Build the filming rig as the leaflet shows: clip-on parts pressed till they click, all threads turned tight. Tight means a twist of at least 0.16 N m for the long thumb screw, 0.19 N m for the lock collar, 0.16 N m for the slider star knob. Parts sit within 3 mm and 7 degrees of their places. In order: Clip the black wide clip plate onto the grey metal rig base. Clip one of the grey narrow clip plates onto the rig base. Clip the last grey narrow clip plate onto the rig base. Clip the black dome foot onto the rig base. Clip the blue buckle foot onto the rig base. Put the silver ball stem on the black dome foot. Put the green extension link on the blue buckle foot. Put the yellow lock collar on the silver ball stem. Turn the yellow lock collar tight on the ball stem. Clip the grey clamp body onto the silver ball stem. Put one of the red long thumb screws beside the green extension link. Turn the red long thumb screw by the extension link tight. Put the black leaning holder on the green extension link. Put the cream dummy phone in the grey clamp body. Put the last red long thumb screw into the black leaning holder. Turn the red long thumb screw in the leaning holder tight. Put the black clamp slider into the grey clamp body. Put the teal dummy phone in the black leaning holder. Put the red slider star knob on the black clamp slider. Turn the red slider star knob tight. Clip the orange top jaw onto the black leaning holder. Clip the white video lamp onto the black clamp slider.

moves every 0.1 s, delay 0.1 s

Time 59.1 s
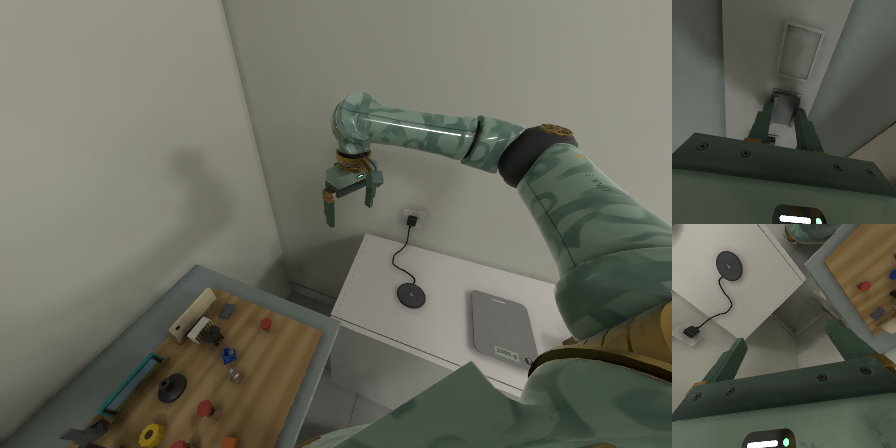C541 R508586358500600500420500440110e576538331 L339661190500600501600500497031e372544174

L500502500
L500502500500500500500
hold
hold
L501504500
L501506500
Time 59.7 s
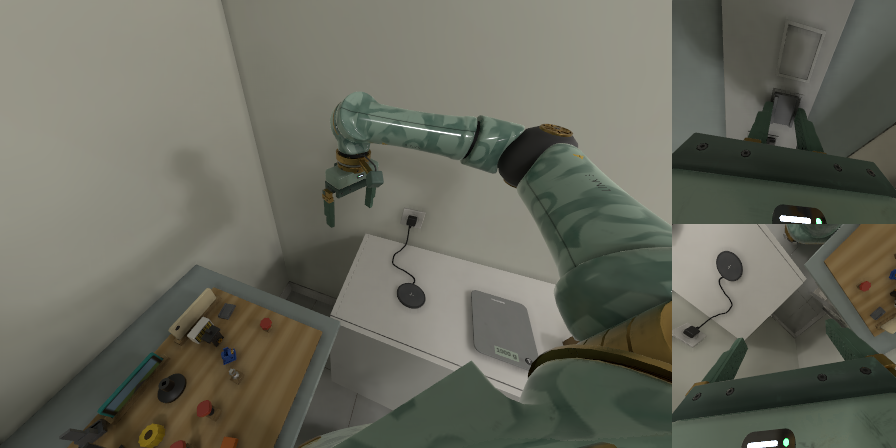C541 R508586358500600500420500440110e576538331 L338661190499600500600501497031e372544174

L501508500
L501510500
L501511500
L501511500
hold
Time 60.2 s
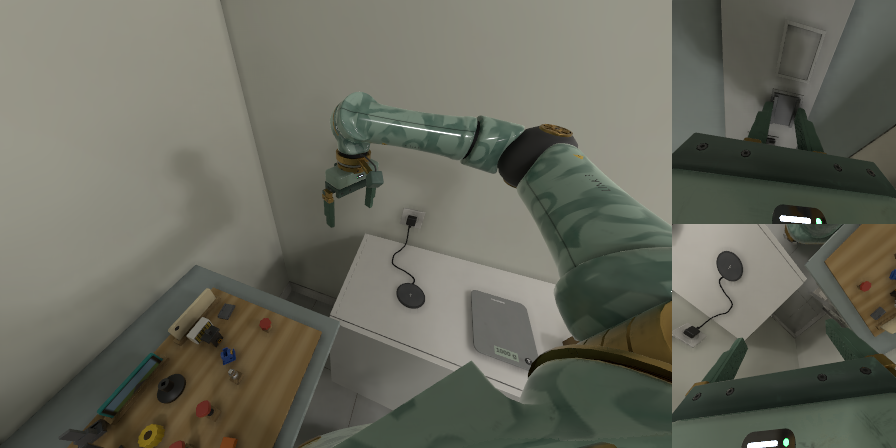C541 R508586358500600500420500440110e575538331 L338662190499600500600501497031e371544175

hold
L500506500
L500501500
L500500500500500500500
L500500500500500500517
hold
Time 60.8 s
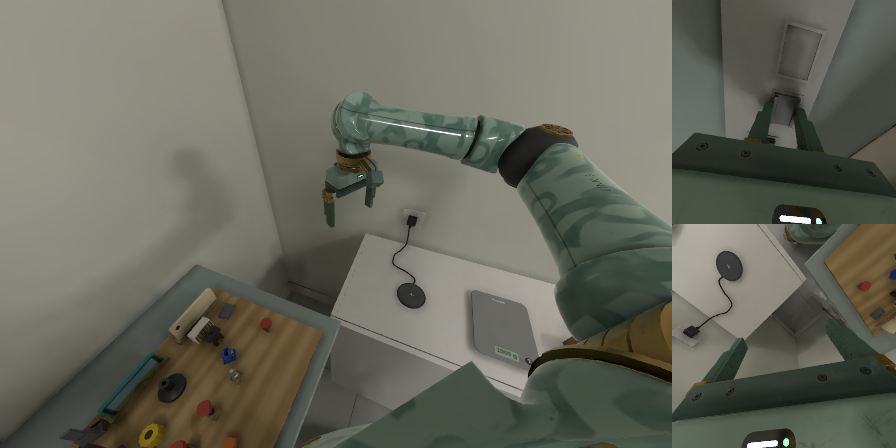C541 R508586358500600500420500440110e576538331 L339661190499600500600501497031e372544174

hold
hold
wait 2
L506488498
L513475496
L525466494500501500500
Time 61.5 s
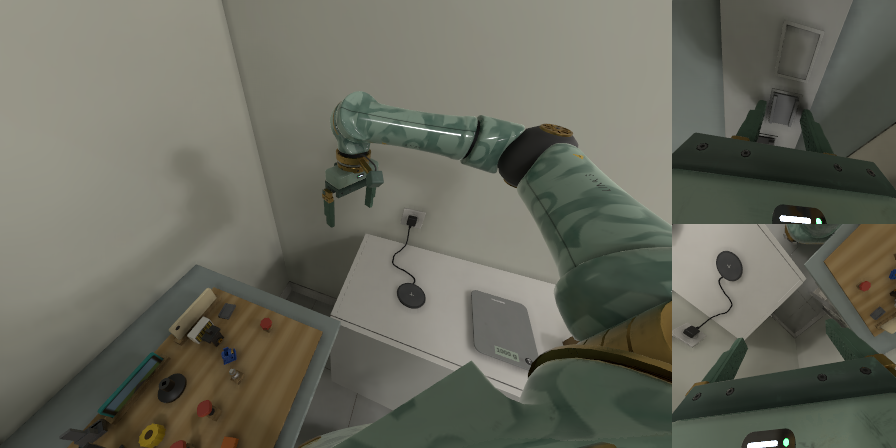C541 R508586358500600500420500440110e576538331 L340660190499600500600501497048e373542172

L536464497
L537472518500502499500e514478483
L534483540e503493497
L529492552500501499500e494505507
L526496556500501500500
